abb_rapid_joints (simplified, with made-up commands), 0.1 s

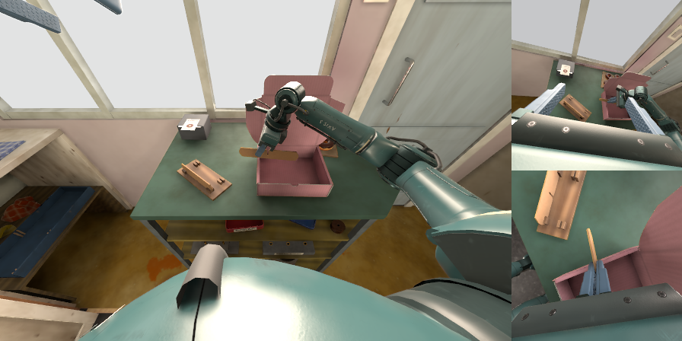R joints 64 36 -56 93 -108 87 -18, 539 -131 109, 21 31 -93, 91 -41 7, 2. L joints 98 47 -44 115 -97 88 48, 455 140 463, 71 -46 -53, -43 -88 18, 110. Torso joints 387. Base. Head -13 46. Camera 108 -18 476, 68 -16 -72, -23 -97 0
T_ROB_R: MoveAbsJ [63.6,35.6,-55.7,93.4,-108.3,86.6,-18.1], v10, fine, tool0;
T_ROB_R: g_MoveTo 1.8;
T_ROB_L: MoveAbsJ [97.6,47.4,-43.9,115.4,-97.2,87.7,47.8], v10, fine, tool0;
T_ROB_L: g_MoveTo 110.0;
Set_torso [386.6];
Set_base [0.0,0.0,0.0];
Set_head [-13.1,45.7];

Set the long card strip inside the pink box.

T_ROB_R: MoveAbsJ [60.4,43.4,-52.3,94.4,-99.8,86.4,-30.2], v400, fine, tool0;
T_ROB_R: g_MoveTo 0.4;
Set_base [-0.2,0.0,0.0];
